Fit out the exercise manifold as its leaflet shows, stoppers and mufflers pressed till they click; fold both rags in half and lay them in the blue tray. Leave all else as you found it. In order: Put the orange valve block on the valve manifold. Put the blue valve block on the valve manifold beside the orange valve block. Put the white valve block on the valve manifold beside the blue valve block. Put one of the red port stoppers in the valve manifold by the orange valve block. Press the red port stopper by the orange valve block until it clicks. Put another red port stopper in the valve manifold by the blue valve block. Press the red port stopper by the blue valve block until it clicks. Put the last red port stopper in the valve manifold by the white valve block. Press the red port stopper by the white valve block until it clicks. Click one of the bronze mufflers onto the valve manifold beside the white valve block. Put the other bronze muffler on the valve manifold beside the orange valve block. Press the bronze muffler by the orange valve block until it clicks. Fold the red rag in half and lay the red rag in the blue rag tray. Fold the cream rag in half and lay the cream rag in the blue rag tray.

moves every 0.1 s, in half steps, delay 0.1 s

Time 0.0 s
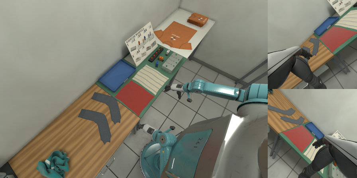C561 R575707351500600500418500557096t515488623i521606624m504606625e656637307 L524711283500600500582500442096t515512623i521394624m504394625e536661195

hold
R494502502 L486502493
R486506505 L467506481
R477512508 L444512468
R469514510 L427516458
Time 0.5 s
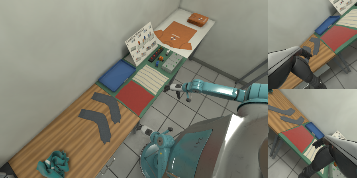C561 R573707352500600500418500557096t515488623i521606624m504606625e655638307 L520712280500600500582500442096t515512623i521394624m504394625e535662193

R461516511 L413518451
R457520513 L410520449e446494452
R453522516 L410520449e443490454
R451524516 L408520449e447486454
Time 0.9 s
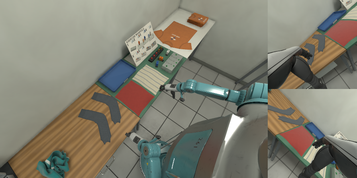C561 R564711354500600500418500557096t515488623i521606624m504606625e648643310 L501716270500600500582500442096t515512623i521394624m504394625e525661184

R451524516 L410520449e451484456
R451522516 L408518449
R451522516 L408518447
R451524516 L410520447
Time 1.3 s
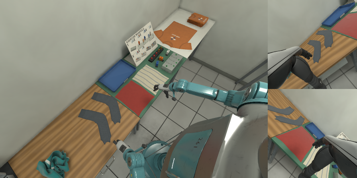C561 R554717358500600500418500557096t515488623i521606624m504606625e637649312 L482720259500600500582500442096t515512623i521394624m504394625e514658174

R455522515 L410520449
R459518513 L410520449
R467514512 L413518451
R473512510 L421516454e459476485
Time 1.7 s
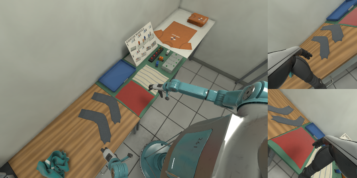C561 R544721361500600500418500557096t515488623i521606624m504606625e626652315 L462724248500600500582500442096t515512623i521394624m504394625e505653168

R479510506 L439512463
R486508505 L458510475
R494504504 L477506488
R498500502 L490502495
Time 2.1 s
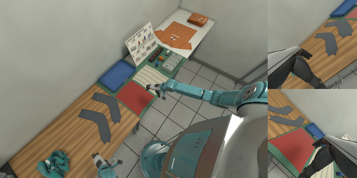C561 R540723362500600500418500557096t515488623i521606624m504606625e621653316 L450727241500600500582500442096t515512623i521394624m504394625e499649166

hold
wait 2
L502498500
hold
Re502506500 Le496504496
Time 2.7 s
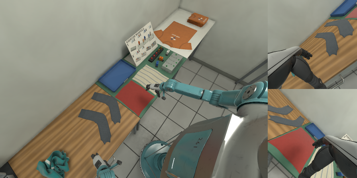C561 R540723362500600500418500557096t515488623i521606624m504606625e621654316 L450727241500600500582500442096t515512623i521394624m504394625e498649166

Re504512500 Le494508494
Re506514502 Le497512492
R500498500e506514502 Le497512492
Re506514502 Le495512492
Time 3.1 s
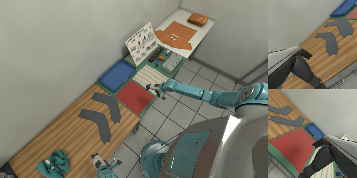C561 R540723362500600500418500557096t515488623i521606624m504606625e621655316 L450727241500600500582500443096t515512623i521394624m504394625e498650165

Re508518505 Le495514492
Re508520505 Le495518490
Re508522505 Le493520489
Re508524507 Le493520489
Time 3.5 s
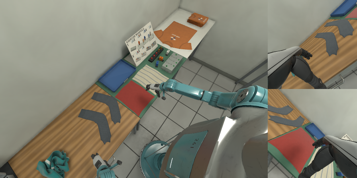C561 R540723362500600500418500557096t515488623i521606624m504606625e623659316 L450727241500600500582500442096t515512623i521394624m504394625e497654163

Re508526507 Le491522489
Re508528507 Le491524489
Re507530509 L498498500e491524489
R500498502e507530509 Le491526489
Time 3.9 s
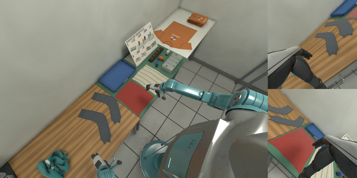C561 R540723362500600500418500558096t515488623i521606624m504606625e625665318 L450727241500600500582500443096t515512623i521394624m504394625e495658161

Re507532511 Le489526489
Re507534511 Le489528489
Re507534511 Le489530489
Re505534512 Le487528491
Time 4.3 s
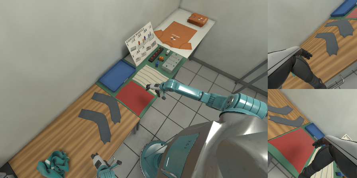C561 R540723363500600500418500557096t515488623i521606624m504606625e626672320 L450726241500600500582500442096t515512623i521394624m504394625e493664158

Re505534512 Le487528491
Re503534514 Le486530493
Re503534514 Le486530493
Re503534514 Le486530493
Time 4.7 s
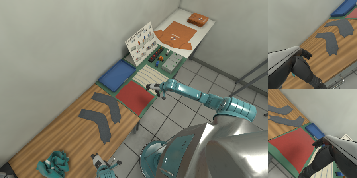C561 R540723362500600500418500557096t515488623i521606624m504606625e628679322 L450726241500600500582500443096t515512623i521394624m504394625e490670156

Re501534516 Le486530495
Re501534516 Le486530495
Re499532516 Le486530497
Re499532516 Le486528497
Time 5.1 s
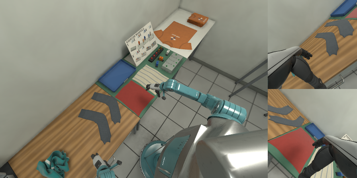C561 R540723363500600500418500558096t515488623i521606624m504606625e628686325 L450726241500600500582500442096t515512623i521394624m504394625e487677155

Re499532516 Le486528499
Re497532518 Le484528499
Re497532518 L500500500e484530499
Re494532520 Le484530501
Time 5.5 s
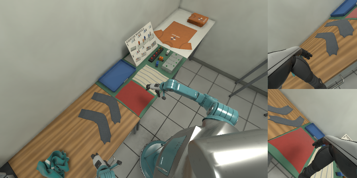C561 R540723362500600500418500558096t515488623i521606624m504606625e628693329 L450726241500600500582500442096t515512623i521394624m504394625e484683155

R500500500e494532520 Le484530501
Re493532519 Le484530501
Re493530519 Le484530503
Re493530519 Le484528503
